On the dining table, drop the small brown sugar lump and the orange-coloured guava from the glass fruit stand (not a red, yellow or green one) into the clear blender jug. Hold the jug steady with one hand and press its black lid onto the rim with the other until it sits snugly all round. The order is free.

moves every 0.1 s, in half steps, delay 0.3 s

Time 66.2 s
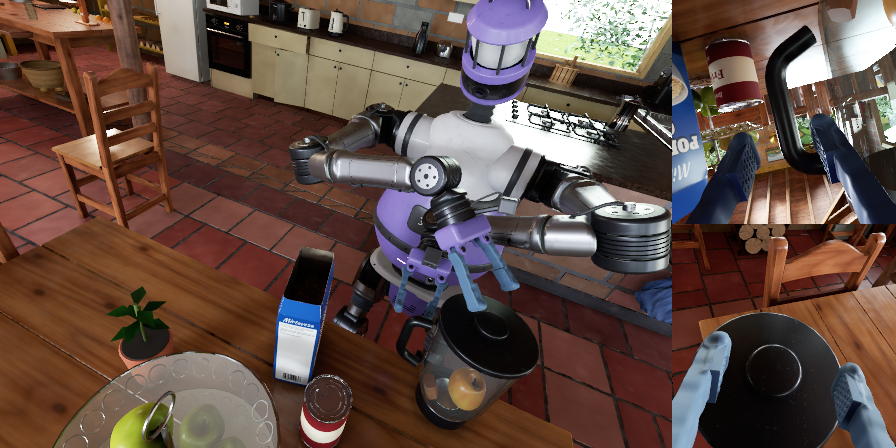C536 R578589342546557432417500444077e500585433 L558623358465542416592501461040e626561353

R496490506 L503494507
R498498501
hold
hold
hold
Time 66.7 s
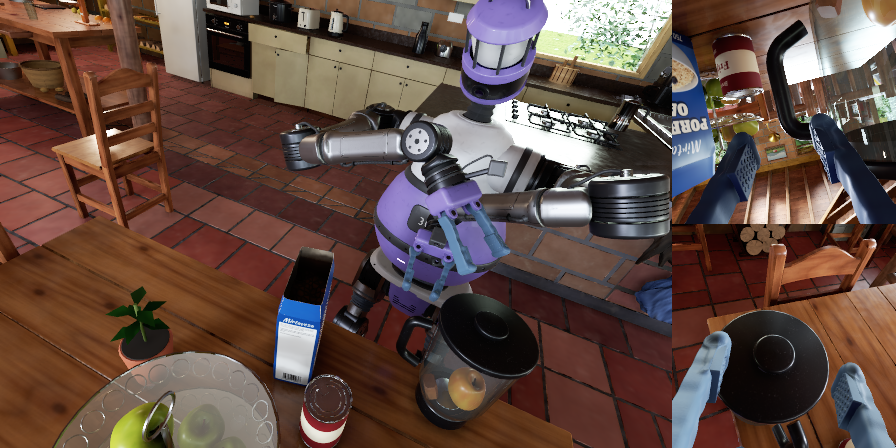C536 R574580349546557432417500444077e495581436 L561617366465542416592500462040e623552358

L500500500
hold
hold
hold
hold
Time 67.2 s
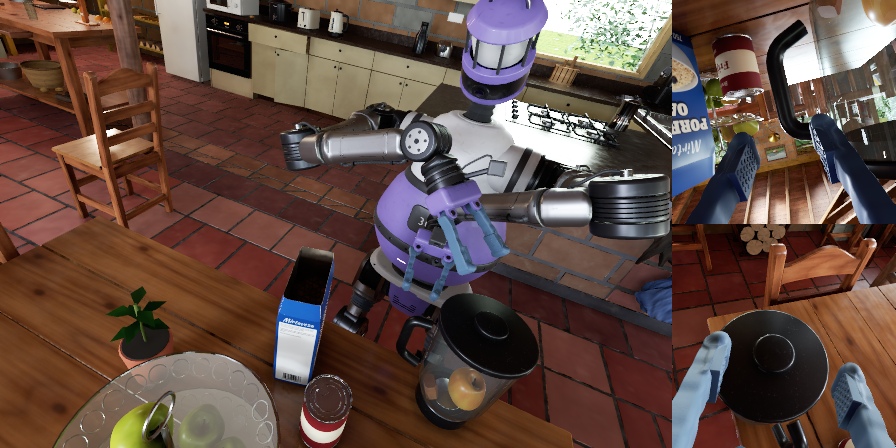C536 R574580349546557432417500444077e495581436 L561617366465542416592500462040e622552358

hold
hold
hold
hold
hold
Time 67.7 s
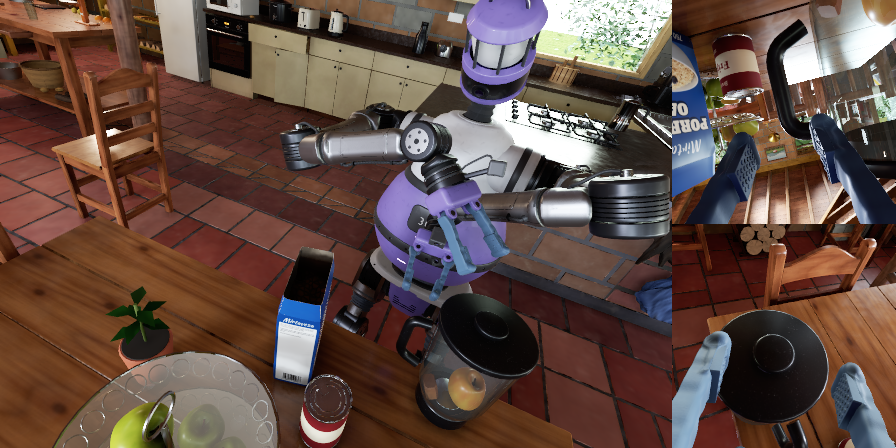C536 R574580349546557432417500444077e495581436 L561617366465542416592500462040e622552358

done
